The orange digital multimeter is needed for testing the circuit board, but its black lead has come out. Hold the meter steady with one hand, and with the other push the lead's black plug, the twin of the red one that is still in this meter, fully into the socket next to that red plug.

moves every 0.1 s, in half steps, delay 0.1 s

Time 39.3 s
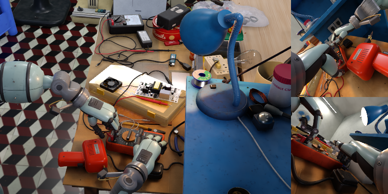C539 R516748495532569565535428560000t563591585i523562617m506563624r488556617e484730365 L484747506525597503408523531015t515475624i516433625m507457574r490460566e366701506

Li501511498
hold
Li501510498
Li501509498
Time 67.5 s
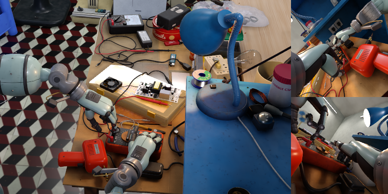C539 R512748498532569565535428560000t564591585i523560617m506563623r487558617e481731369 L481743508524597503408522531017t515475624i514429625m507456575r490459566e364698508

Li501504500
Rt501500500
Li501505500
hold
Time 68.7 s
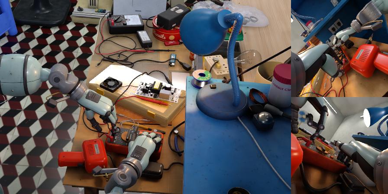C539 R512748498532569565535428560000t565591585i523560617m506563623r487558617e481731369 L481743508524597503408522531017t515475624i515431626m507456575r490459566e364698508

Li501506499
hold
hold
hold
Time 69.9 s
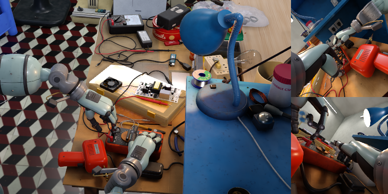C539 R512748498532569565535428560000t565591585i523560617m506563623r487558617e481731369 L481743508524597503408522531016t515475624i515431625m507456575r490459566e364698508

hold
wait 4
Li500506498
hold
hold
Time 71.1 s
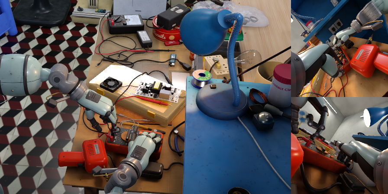C539 R512748498532569565535428560000t565591585i523560617m506563623r487558617e481731369 L481743508524597503408522531016t515475624i515432625m507456575r490459566e364698508

hold
hold
hold
Li501505500
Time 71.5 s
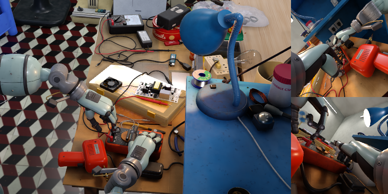C539 R512748498532569565535428560000t565591585i523560617m506563623r487558617e481731369 L481743508524597503408522531016t515475624i515431625m507456575r490459566e364698508

hold
hold
hold
hold
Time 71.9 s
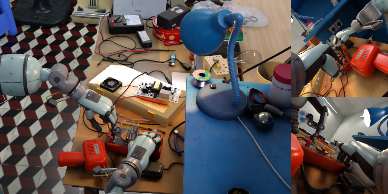C539 R512748498532569565535428560000t565591585i523560617m506563623r487558617e481731369 L481742508524597503408522531016t515475624i515431626m507456575r490459566e364698508

hold
hold
hold
Li501505499
hold
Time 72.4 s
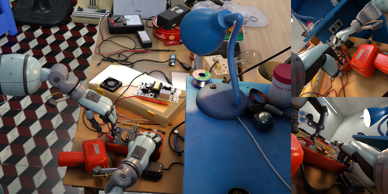C539 R512748498532569565535428560000t565591585i523560617m506563623r487558617e481731369 L481743508524597503408522531017t515475624i515431626m507456575r490459566e364698508

hold
hold
Li501506499
hold
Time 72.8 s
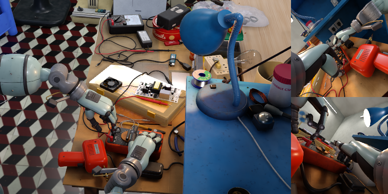C539 R512748498532569565535428560000t565591585i523560617m506563623r487558617e481731369 L481743508524597503408522531016t515475624i515431625m507456575r490459566e364698508

hold
L494520499
L492522500
L490526500
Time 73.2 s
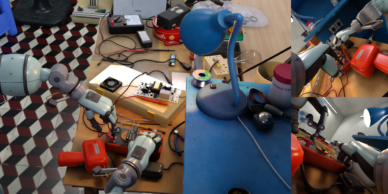C539 R512748498532569565535428560000t565591585i523560617m506563624r487558617e481731369 L481743508525597503408522531017t515475624i515431625m507456575r490459566e364698508

L490530500
L490534500
L490536500
hold
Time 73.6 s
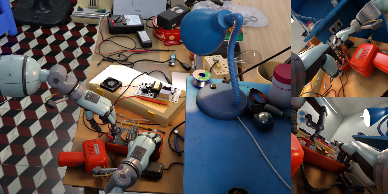C539 R512748498532569565535428560000t565591585i523560617m506563623r487558617e481731369 L481744508525597503408523532018t515475624i514428626m507456575r490459566e364698507

L492530500i502510498
Li502511498
Li502512498
Li502513498
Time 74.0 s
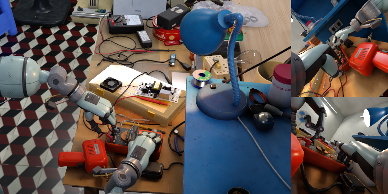C539 R512748498532569565535428560000t565591585i523560617m506563623r487558617e481731369 L481744508526597503408523531019t515475624i514427625m507456575r490459566e364699507

Li502514498
Li502515498
Li502516498
hold
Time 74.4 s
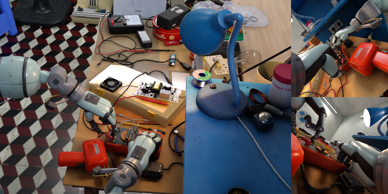C539 R512748498532569565535428560000t565591585i523560617m506563623r487558617e481731369 L481744508526597503408523531018t515475624i514428625m507456575r490459566e364699507

Li503516497
Li503516497
Li503516497
Li503516497
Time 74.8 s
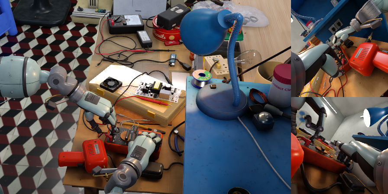C539 R512748498532569565535428560000t565591585i523560617m506563623r487558617e481731369 L481744508526597503408523531017t515475624i515430625m507456575r490459566e364699507

Li502517497
Li502517497
hold
Li503516497
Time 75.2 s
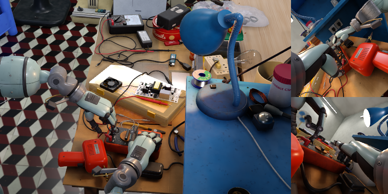C539 R512748498532569565535428560000t565591585i523560617m506563623r487558618e481731369 L481744508526597503408523531016t515475624i515431626m507456575r490459566e364699507

hold
hold
L488524501
L486522501
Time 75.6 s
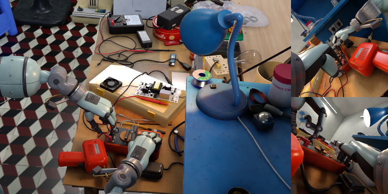C539 R512748498532569565535428560000t565591585i523560617m506563623r487558618e481731369 L481744508525597503408523531016t515475624i515432626m507456575r490459566e364698507

L486518501i502514496
L488516501
L490514500i502512496e516498500
L491512498i502509497
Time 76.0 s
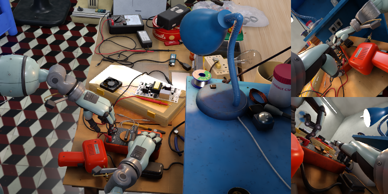C539 R512748498532569565535428560000t565591585i523560617m506563623r487558617e481731369 L480744508525597503408522531014t515475624i516436625m507456575r490459566e363697508

Li502508498
Rt501499500m499498500 Li501506498
Li500501500
Li499495502
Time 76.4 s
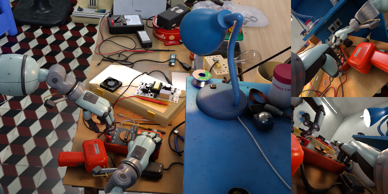C539 R512748499532569565535428560000t565590585i523560617m505563623r487558618e481731369 L479745508523597503407521531010t515475624i517445622m507456575r490459566e363697508

Rm500498500 Li498491503
Rt499501500 Li498489504
Li497486504
Rr500498499 Li497485504
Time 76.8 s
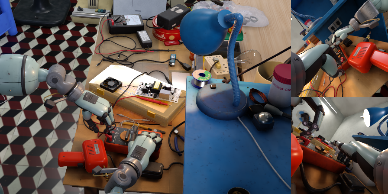C539 R512748498532569565535428560000t565590585i523560617m505563624r487558618e481731369 L479744509523597503407521531011t515475624i517442623m507456575r490459566e363697508

Rt499501500m500497499 Li497483503
Li498487502
Li500498500
Li501504499
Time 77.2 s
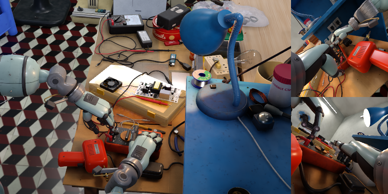C539 R512748498532569565535428560000t564591585i523560617m505563623r487558617e481731369 L479745508522597503407520531019t515475624i514426626m507456575r490459566e363697508

hold
hold
Rt500499500 Li500502500
Rt501499500 Li500501500
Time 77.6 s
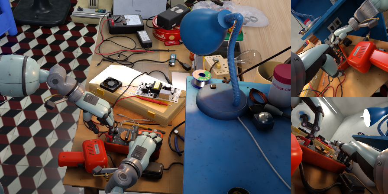C539 R512748498532569565535428560000t564591585i523560617m505563623r487558617e481731369 L479745508522597503407520531017t515475624i515431625m507456575r490459566e363697508

hold
hold
L500490498
L498478498
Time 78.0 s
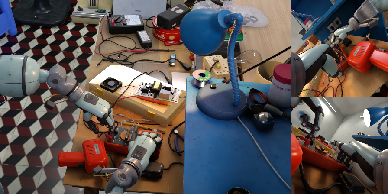C539 R512748498532569565535428560000t565590586i523560617m505563623r487558617e481731369 L479745508522597503407520531017t515476624i515431625m507456575r490459566e363697508

L496466499
Rm500498500 L494460499
L492458500
L490460500
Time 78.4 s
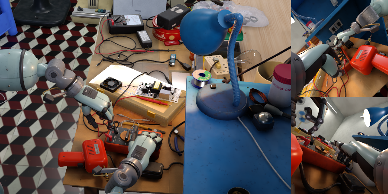C539 R512748498532569565535428560000t565590586i523560617m505563623r487558617e481731369 L478737508522597503407520532017t515475624i515431625m507456575r490459566e362694509

L490470500
L492480500
L496490499
hold
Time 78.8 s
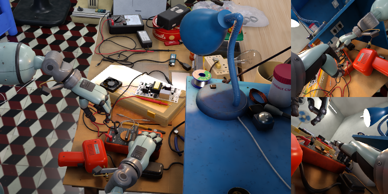C539 R512748498532569565535428560000t565590586i523560617m505563624r487558617e481731369 L476733509522597503407520531017t515475624i515431625m507456575r490459566e360692510

hold
hold
hold
hold
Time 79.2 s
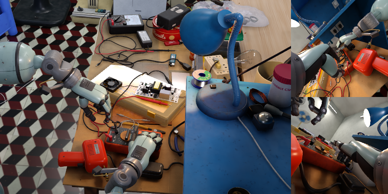C539 R512748498532569565535428560000t565590586i523560617m505563624r487558617e481731369 L476733509522597503407520531017t515475624i515431625m507456575r490459566e360692510

hold
hold
hold
hold
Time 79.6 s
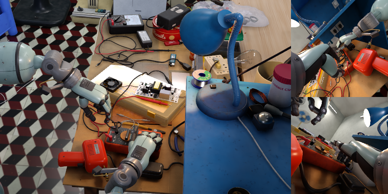C539 R512748498532569565535428560000t565590586i523560617m505563624r487558617e481731369 L476733509522597503407520531017t515476624i515431625m507456575r490459566e360692510

hold
hold
hold
hold
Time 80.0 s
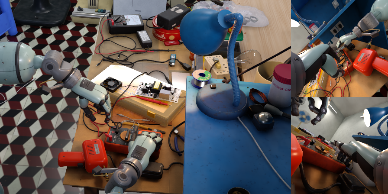C539 R512748498532569565535428560000t565590586i523560617m505563624r487558617e481731369 L476733509522597503407520531017t515475624i515431625m507456575r490459566e360692510

hold
Rm500497499
Rt499500500
hold
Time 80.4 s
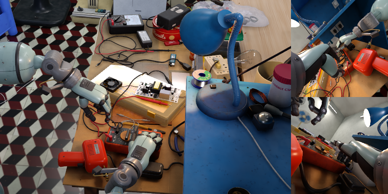C539 R512748499532569565535428560000t565590586i523560617m505563624r487558617e481731369 L476733509522597503407520531017t515475624i515431625m507456575r490459566e360692510

hold
hold
Rt501500500
hold
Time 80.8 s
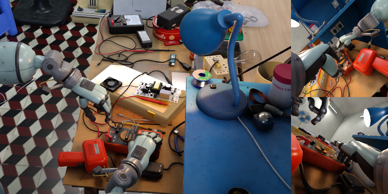C539 R512748499532569565535428560000t564590586i523560617m505563624r487558617e481731369 L476733509522597503407520531017t515475624i515431625m507456575r490459566e360692510

hold
hold
hold
hold
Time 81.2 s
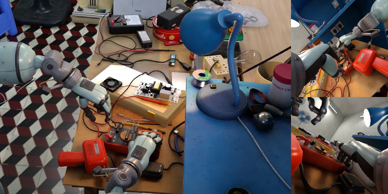C539 R512748499532569565535428560000t565590586i523560617m505563624r487558617e481731369 L476733509522597503407520531017t515476624i515431625m507456575r490459566e360692510

hold
hold
Li500499500
Lt500507502i501490502m499500510
